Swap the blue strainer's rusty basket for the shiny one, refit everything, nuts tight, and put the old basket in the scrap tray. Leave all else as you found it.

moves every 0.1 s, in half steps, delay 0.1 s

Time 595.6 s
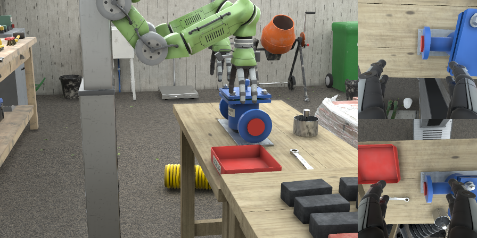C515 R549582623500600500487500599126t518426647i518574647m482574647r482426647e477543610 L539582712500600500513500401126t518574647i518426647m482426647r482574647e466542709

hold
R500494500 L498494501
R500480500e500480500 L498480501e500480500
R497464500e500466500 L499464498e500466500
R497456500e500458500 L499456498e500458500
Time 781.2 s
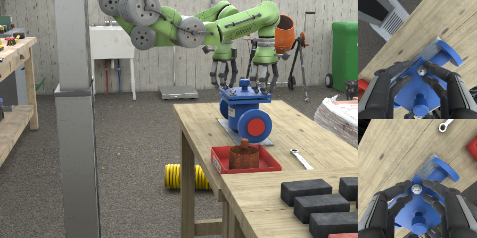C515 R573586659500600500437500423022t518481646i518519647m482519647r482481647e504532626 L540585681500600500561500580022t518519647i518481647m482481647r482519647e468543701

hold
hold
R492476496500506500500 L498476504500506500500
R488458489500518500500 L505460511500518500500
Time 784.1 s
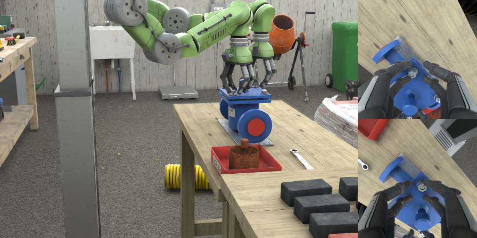C515 R551584658500600500421500561027t518481646i518524648m482519647r482481647e488543620 L575584690500600500583500444022t518519647i518481647m482476648r482519647e499528700

R480500538 L479500539m500506498
R454500498 L455502495m500502499
R444496454 L447498452
R440496432 L444496427r500499500
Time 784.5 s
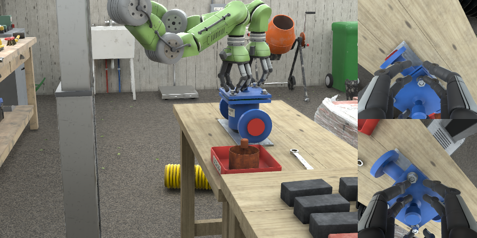C515 R546584659500600499420501561028t517475648i518519647m482519647r482481647e483544618 L569584691500600500583499444022t518519647i518481647m482481646r482526648e492531700

R445500428t501507499 L449498426r500492498
R483500441500500500500t501502500e475494478 L486496441r500497499
R521502463r500507498e509490499 L519502465
R547500508r500502499e541490520 L547500511
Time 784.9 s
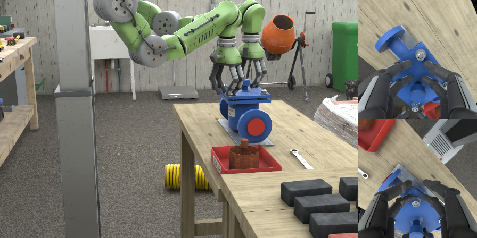C515 R541584647501600501420500561022t519482647i518519647m482519647r482481647e476544612 L565584678500600501583500444022t518519647i518481647m482481646r482519646e491531696

R553502548e556492534 L551504552
R552500568 L552500571
R547500567m500493498 L544498570i500506498
R512496555m500498499 L508498558i500502499
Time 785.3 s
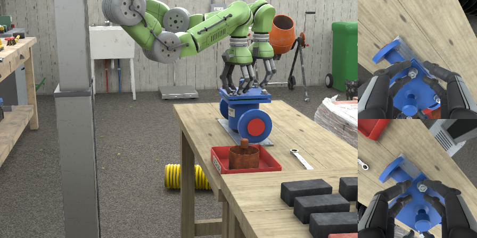C515 R551585658499600500420500560028t519482647i518525648m482519647r482481646e488542620 L575585691499600500583501444023t518519647i518480647m482476648r482519646e499528700

R476496536i500493498 L472496534m500506499
R449498494 L449498489m500502500
R442496452i500499500 L446496450
R442498431 L445498428r500498500
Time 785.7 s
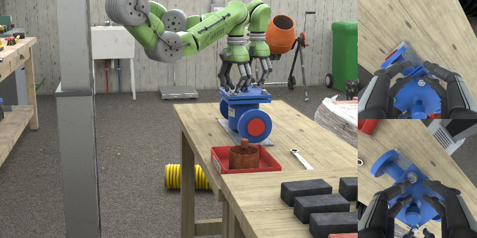C515 R545584659501600500420501560027t518476648i518519646m482519646r482481646e482544618 L569584691500600500583499444022t518519647i518481646m482481647r482526648e492531700

R448500432t500506498 L451500429r500492498
R483502444t500501499 L487498443r500497500
R519502465r500507499 L519504465t499494498r500499500
R546500507r500502500 L546500510
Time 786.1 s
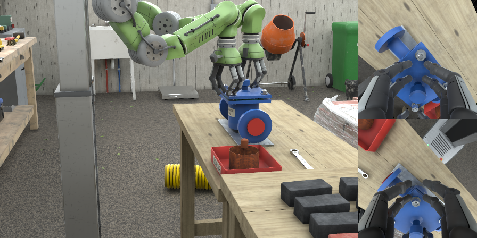C515 R541584647501600501420500561022t519481646i518519647m482519646r482481647e476544612 L565584679500600501583500444022t518519647i518481646m482481647r482519647e491531696

R555502547 L552502549
R554500567 L551500569
R548498569m500493499 L544498570t500501501i500506499
R511496558 L508498558i500502500
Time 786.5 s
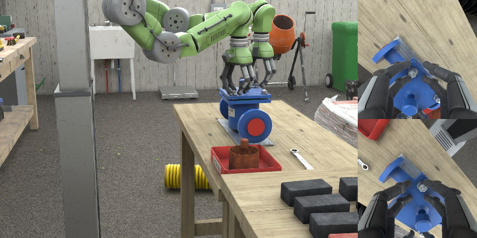C515 R551585658499600500420500560028t519481646i518525648m482520646r482481647e488542620 L575585690499600500583501444022t518519646i518480646m482476648r482519647e499528699

R476498536i500493498m500499500 L476498536m500506498
R449500494i500498499 L450500491
R444496454 L444496451
R441498434t500502500 L445496428m500499500
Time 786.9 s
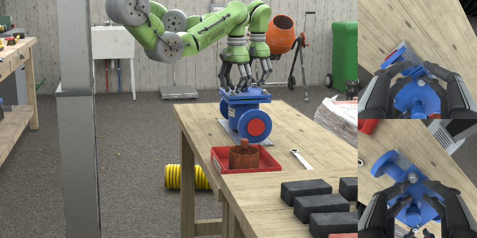C515 R545585659501600500420501560027t518476647i518519646m482518647r482481647e483544618 L569584691501600500583499444022t518519647i518481647m482482646r482526648e492531700

R446500430t500506499 L450500428r500492498
R483500444 L487498443r500497499
R522502465r500507498 L520504466t500494498r500499500
R547502508r500502499 L546500510
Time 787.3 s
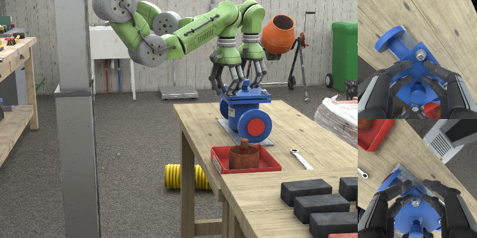C515 R541584647501600501420500561021t518481646i518519646m482519647r482481647e476544612 L565584679500600501583500444022t518520647i518481647m482481646r482518646e491531696

R555502547 L550502548
R554498567 L550500572
R548498569 L545498571
R511496558 L508500558m500502500
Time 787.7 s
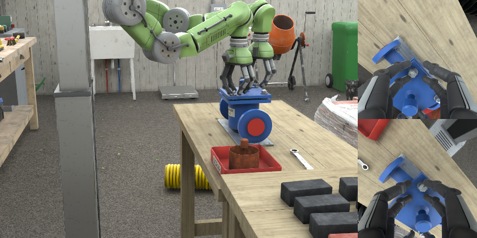C515 R551585658499600500420500560027t518481646i518525647m482520647r482481646e488542620 L575585690499600500583501444022t519518646i518480647m482475647r482519647e499528700

R476500536i500493499 L475498534m500507499
R449498494i500498500 L450500491m500503500
R442496452 L446494450m500501500
R441498434 L444496427
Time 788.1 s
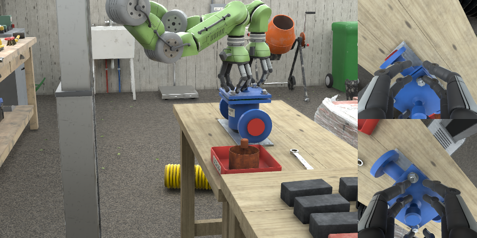C515 R545585659501600500420501560027t518476648i518519647m482519647r482481646e482544618 L569585691501600500583499444021t519518646i518481647m482481647r482525648e492531700

R446500430 L449500426t500501500r500493498
R483500444 L486498441r500498499
R521504463r500506499 L520508466t499497500
R549502507r500502500 L548500510t499499500
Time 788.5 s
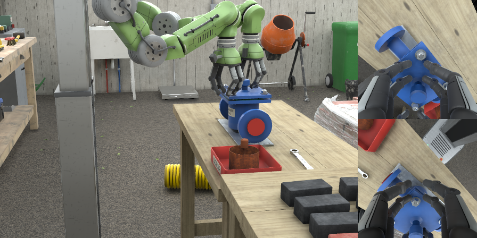C515 R541585647501600501420500561022t518481647i518519647m482519647r482481646e476544612 L565584679500600501583500444022t519519646i518481647m482481647r482519646e491532696

R555502547 L552502549
R552498568 L550500572
R546500570 L545500571i500506499
R513498557 L510498559
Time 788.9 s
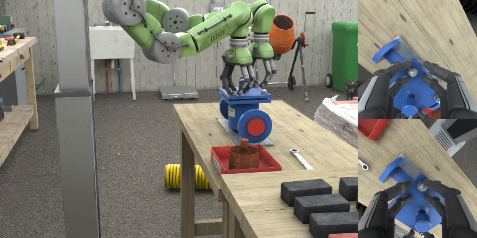C515 R551585658499600500420500560028t518481647i518525648m482520647r482481647e488543620 L575585690499600500583501444022t518519646i518481647m482476648r482519646e499528699

R478498535i500493498 L476500536i500501500m500506499
R451498493i500497499 L450500491
R442496452i500499500 L444494451m500501500
R440498432 L444496427
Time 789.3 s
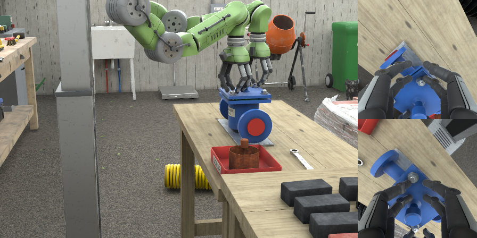C515 R546585659501600500420501560026t518477648i518519646m482519647r482481647e483544618 L569585691500600500583499444021t518519646i518481647m482481647r482526648e492531700

R445500431 L449500426r500492498
R483500444 L488498440r500497499
R521506463 L522506465r500499500
R550502509 L548502510t500499500
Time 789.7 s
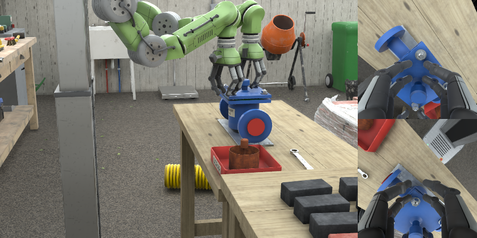C515 R541585647501600501420500561022t518481647i518519647m482519647r482481647e476545612 L565584679500600501583500444022t518519646i518481647m482481647r482519646e491532696

R553502544 L549502546
R531498542 L531500544
R514500520m500493499
hold
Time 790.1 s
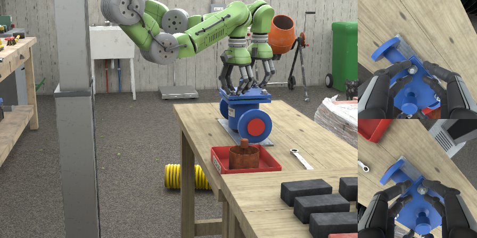C515 R549585654500600500420500560022t518481647i518519647m482520647r482481647e484544617 L572585686499600500583500444022t518519646i518481647m482481647r482519646e497530698

Rm500499500
L493496497
hold
R497500500
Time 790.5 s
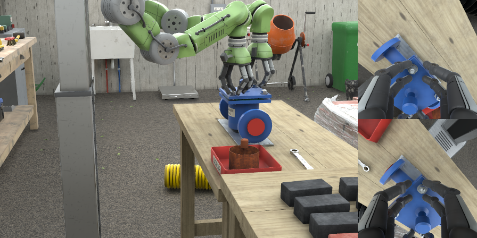C515 R548585653500600500420500560022t518481646i518519647m482518647r482481647e483544617 L572585685500600500583500444021t518519646i518481647m482481647r482519646e496530698

L498500501
hold
hold
hold
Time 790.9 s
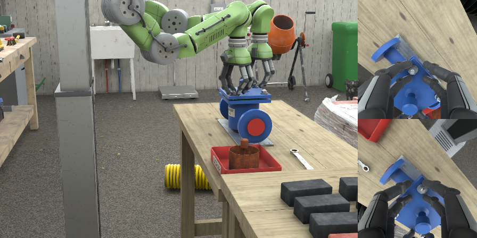C515 R548585653500600500420500561022t518481646i518519647m482518647r482481647e483544617 L572585685500600500583500444021t518519646i518481647m482481647r482519646e496530698

R514500527 L515500529
R529502553 L528502554
R513500554 L510500556
R485500535 L482502537
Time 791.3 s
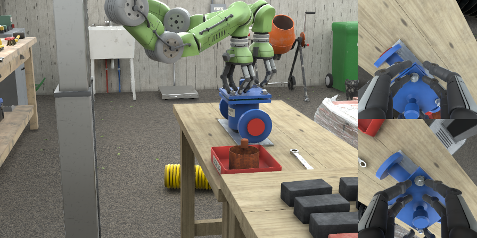C515 R551585661500600500420500560023t518481646i518520647m482518647r482481647e488543621 L574585693500600500583500444021t518519646i518481647m482480647r482519646e498529701

R458500493 L460500491
R447498452 L448496451
R440498432 L444496427
R444498430 L449498426
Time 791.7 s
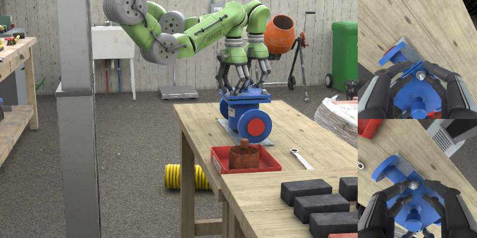C515 R542585655500600500420500560023t518480647i518519647m482518647r482480647e479545615 L566585687500600500583500444022t518520647i518481647m482481647r482521647e490532699

R481498445 L483498444
R519500467r500506498 L515504470
R545500512r500502499 L544500514
R554502550 L551502552
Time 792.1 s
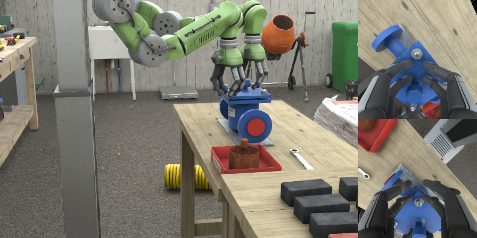C515 R543585648500600500420500561022t518481647i518519647m482519647r482482646e478544613 L567585680500600501583500444022t518519647i518481647m482481647r482519647e493531696

R551502567 L549500571
R544500567 L542500568
R511498551r500499500 L509498552m500501499
R479498529 L476498529
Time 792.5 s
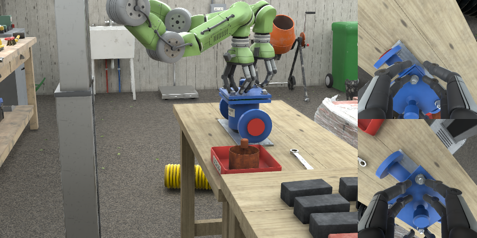C515 R551586661499600499420500560023t518481647i518520647m482519647r482482646e489543621 L575586694499600500583500444022t518519647i518481647m482480647r482519647e498529701

R453498489 L455496488
R447496456 L451494454
R463498460 L465498456
Lr500494498
